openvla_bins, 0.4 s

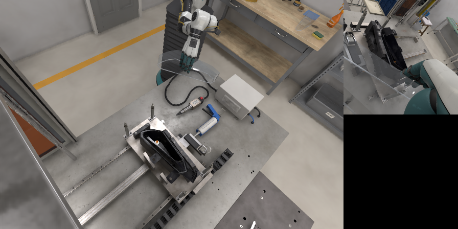R 94 -275 1004, -18 50 85, -21 82 -53, 96, tips 15 -13 122, 21 102 126, 4 94 127, -13 94 123, -28 96 106. Base. Camera 1182, 11 -50 -86

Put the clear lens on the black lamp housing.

127 128 128 128 128 128 216 128 128 128 128 128 128 128 128 128 128 128 128 128 128 128 101 90 138
